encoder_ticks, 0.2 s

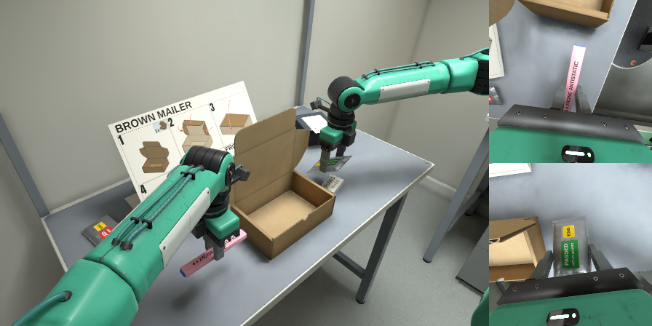R joints 84 43 -93 103 84 -84 55, 581 -202 99, 1 0 -100, 8 -100 0, 72. L joints 84 52 -92 112 84 -84 -29, 538 242 108, 1 0 -100, -100 -1 -1, 19. Torso joints 672. Base. Camera 164 476 646, 62 -52 -59, -64 -76 0
3007,2541,990,3216,3002,1094,2674,72,3005,2637,998,3317,2999,1087,1714,19,672,0,0,2048

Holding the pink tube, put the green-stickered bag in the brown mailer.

3007,2477,999,3226,3001,1074,2766,69,3007,2637,999,3317,3000,1086,1714,18,672,0,0,2048
